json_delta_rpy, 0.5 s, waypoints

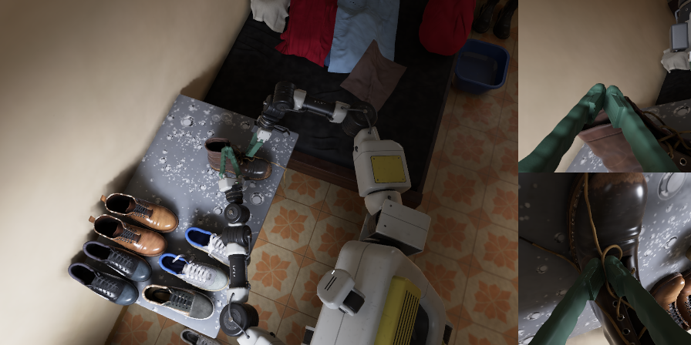R 692 -461 92, 26 50 -82, -42 83 37, 2. L 746 -384 226, 53 -85 8, -57 -42 -70, 0. Camera 352 135 1540, 17 -34 -93, -93 -38 -4

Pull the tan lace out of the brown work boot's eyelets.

{"right": {"position": {"x": -58.0, "y": 5.5, "z": 46.2}, "rotation": {"roll": -4.5, "pitch": -27.1, "yaw": 0.6}, "grip": 0.00}, "left": {"position": {"x": 0.0, "y": -0.1, "z": -0.1}}}
